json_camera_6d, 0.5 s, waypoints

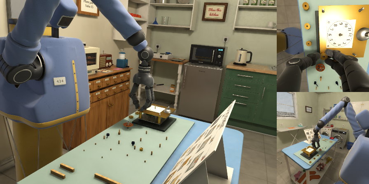R 12 71 1137, -9 96 26, 85 21 -49, 13, tips 0 -19 176, 15 16 178, -15 17 178. Base. Camera 472, 8 -96 -26
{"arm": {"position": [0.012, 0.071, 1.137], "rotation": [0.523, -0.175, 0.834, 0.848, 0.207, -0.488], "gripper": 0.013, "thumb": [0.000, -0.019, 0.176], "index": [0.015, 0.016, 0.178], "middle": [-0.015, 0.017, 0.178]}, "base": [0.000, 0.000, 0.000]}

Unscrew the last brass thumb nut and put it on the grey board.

{"arm": {"position": [0.012, 0.056, 1.134], "rotation": [0.532, -0.174, 0.829, 0.842, 0.211, -0.497], "gripper": 0.000, "thumb": [0.000, -0.013, 0.174], "index": [0.015, 0.011, 0.177], "middle": [-0.015, 0.010, 0.176]}, "base": [0.000, 0.000, 0.000]}
